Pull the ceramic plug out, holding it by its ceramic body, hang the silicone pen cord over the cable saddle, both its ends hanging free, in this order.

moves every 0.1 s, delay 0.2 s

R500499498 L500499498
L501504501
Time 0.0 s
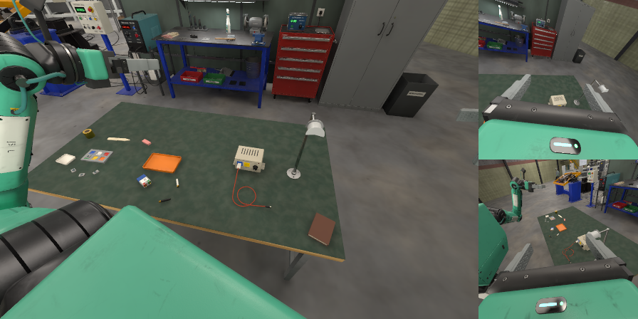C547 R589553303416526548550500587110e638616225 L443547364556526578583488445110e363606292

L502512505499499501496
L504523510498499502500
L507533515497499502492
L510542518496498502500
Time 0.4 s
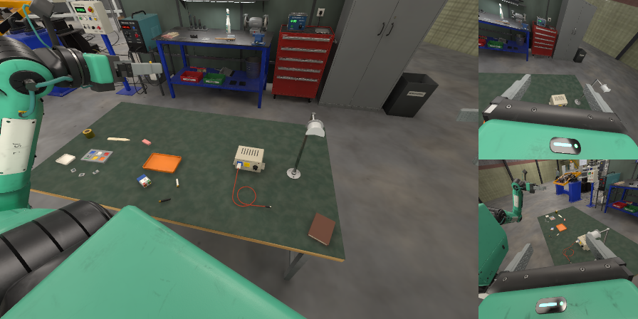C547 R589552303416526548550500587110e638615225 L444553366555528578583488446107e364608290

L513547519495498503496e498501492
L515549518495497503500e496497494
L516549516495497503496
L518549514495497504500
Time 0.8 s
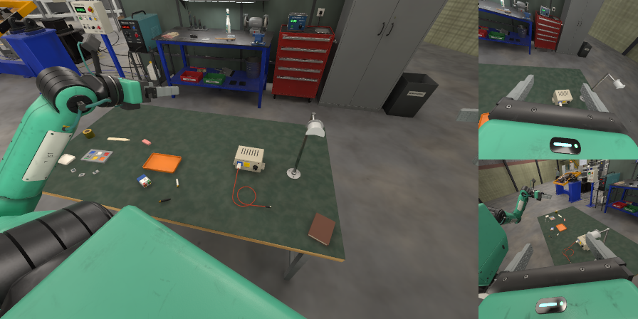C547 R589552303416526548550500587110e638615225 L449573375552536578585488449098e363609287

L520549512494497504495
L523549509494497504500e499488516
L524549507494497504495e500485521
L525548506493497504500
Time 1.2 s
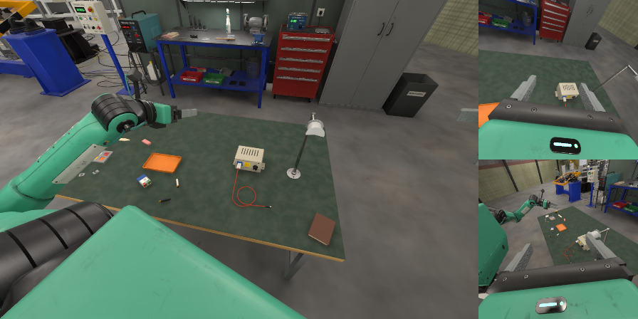C547 R589552303416526548550500587110e638615225 L460597382545546576588489455084e363606290

L526547504493497504495
L527545502493497505500
L526545501492496505500
L526544500491495505495
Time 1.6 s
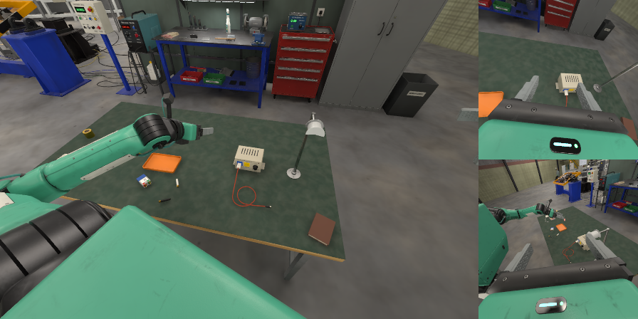C547 R589552303416526548550500587110e638615225 L470615384539555574591490460079e366601303

L529545498491496505500
L531545497491496506493
L530545497490495506500
L529545498489495506493
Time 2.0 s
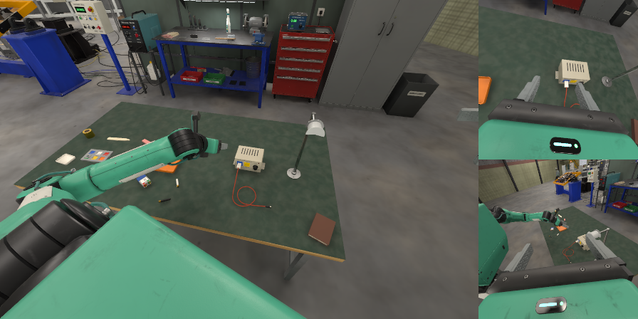C547 R589552302416526548550500587110e638615225 L484638383528569567594493468067e382618312

L528546499488495507500
L525545502489494507493
L520543505490494506500
L514536507492496505497
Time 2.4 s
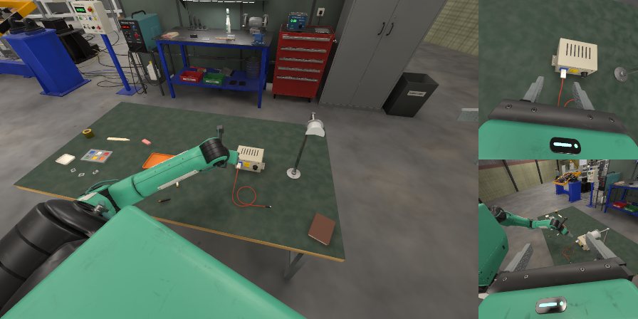C547 R589552302416526548550500587110e638615225 L495656384516581557597498476053e402632317

L507526507
L502515505499500500500
L500505502
hold
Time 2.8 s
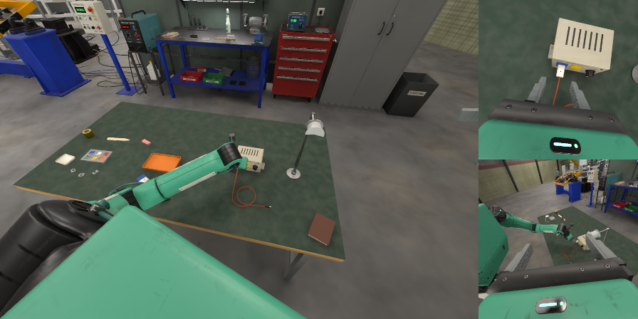C547 R589552302416526548550500587110e638615225 L499668387511585551598500479050e410636318

hold
hold
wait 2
L499498498
hold
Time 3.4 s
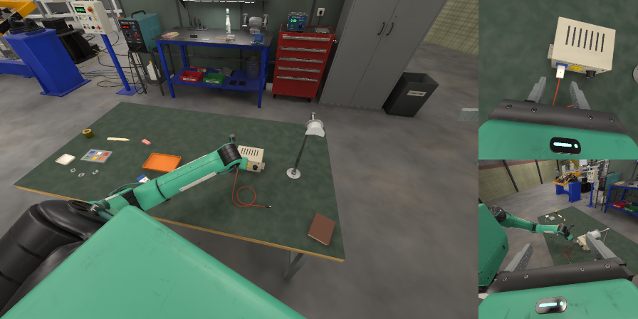C547 R589552302416526548550500587110e638615225 L499668387511585551598500479050e410636318

hold
hold
L501506505500500500494
L503512510500500500488
L504515512500501500500
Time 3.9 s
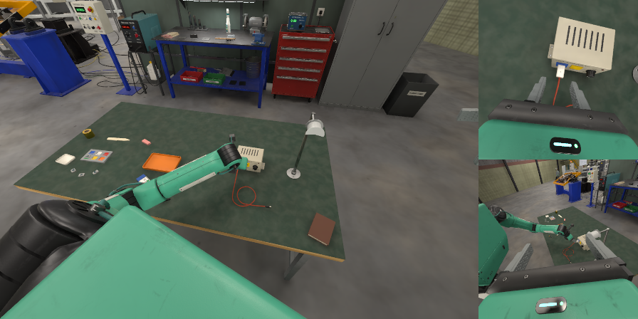C547 R589552302416526548550500587110e638615225 L499668387511585551598500479050e411636318

L504516513500501500496
L503516511
L502513507
L500507503
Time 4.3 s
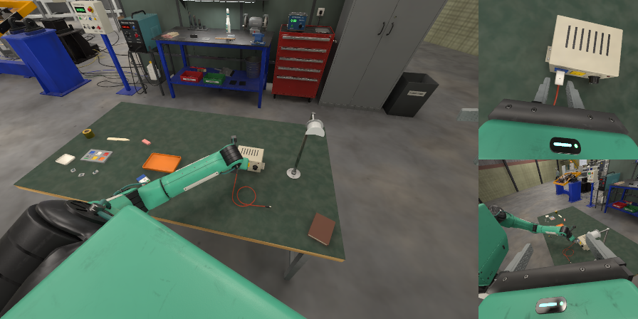C547 R589552302416526548550500587110e638615225 L501676394511585551598500478034e414638319

hold
hold
L499499499501500500466
hold
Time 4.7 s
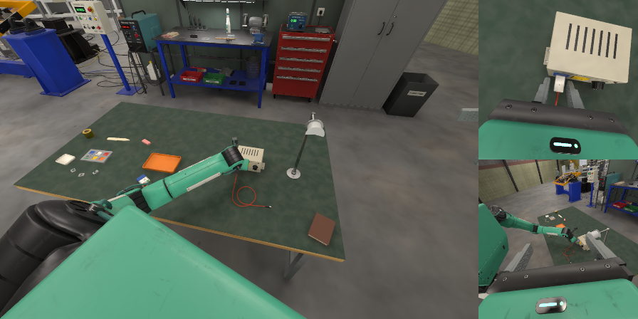C547 R589552302416526548550500587110e638615225 L502678395512585551598500478034e415638319

hold
hold
hold
hold
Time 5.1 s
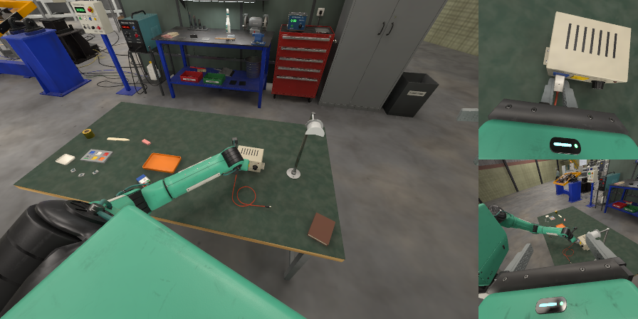C547 R589552302416526548550500587110e638615225 L502678395512585551597500478017e414638318

L498499494
L497499488
L495497481
L495494477
L496485479
R500500500 L497476483
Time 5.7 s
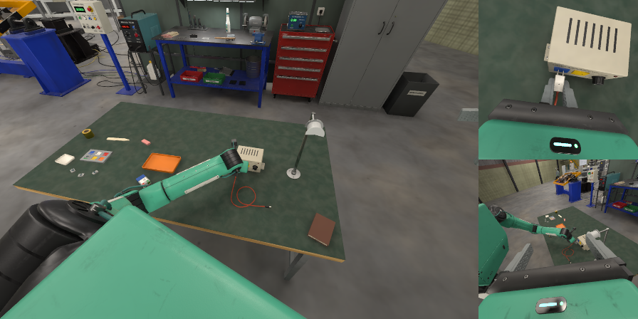C547 R589552302416526548550500587110e638615224 L500678389511585552598500478017e411638316

L499463488
L502453492499502501500
L512450495500507503500
L522451497502512506500
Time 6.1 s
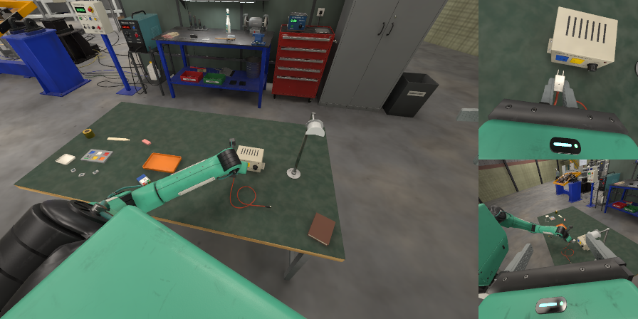C547 R589552303416526548550500587110e638615225 L500663383512585551597501477017e409635318

L527453497502514507500e520476535
L529453497502515506500e517465540
L527453498502515506500e519464538
L527453497501515507500e522465535
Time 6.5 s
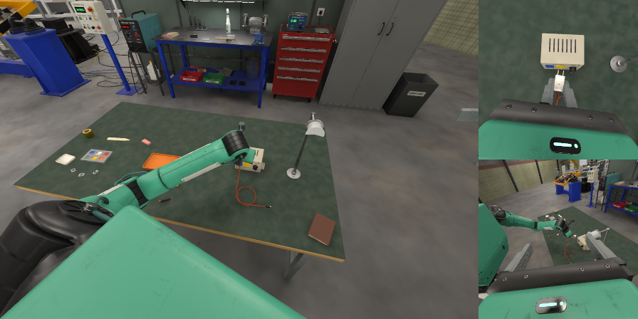C547 R589553302416526548550500587110e638615225 L509645382513585552592509461017e416625332

L527453496501515507500e524463533
L528452497502515506500e523459531
L528453497502515506500e525461526
L527453497502515506500e526457524
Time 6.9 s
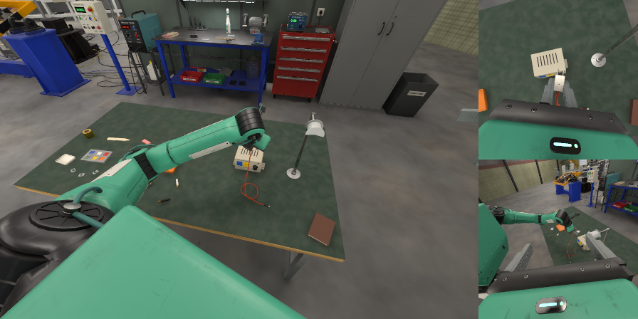C547 R589552302416526548550500587110e638615225 L521625380516585551579520442017e426609346

L526454496501515506500e527462520
L526453497502515507500e530466516
L527453497502515507500e529461514
L527453496502515506500e528458512
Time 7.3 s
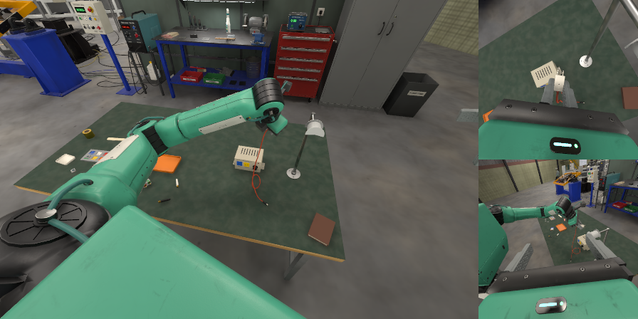C547 R589552302416526548550500587110e638615225 L532605379519585549561529426017e437592355

L525456496502514505500e528465508
L522461497502513505500e522462506
L516470498501510504500e515466504
L510479498501506502500
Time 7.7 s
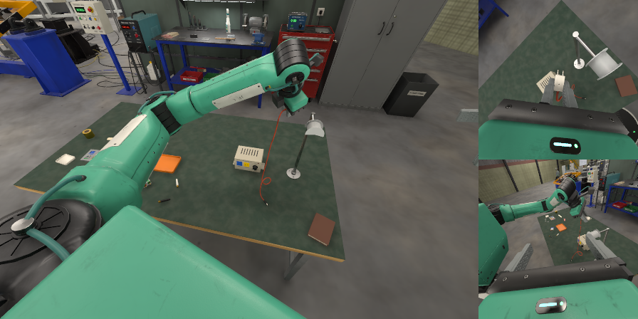C547 R589553302416526548550500587110e638616224 L544586378521586547540537416017e448575359

L504489499501503501500
hold
L499499499
hold
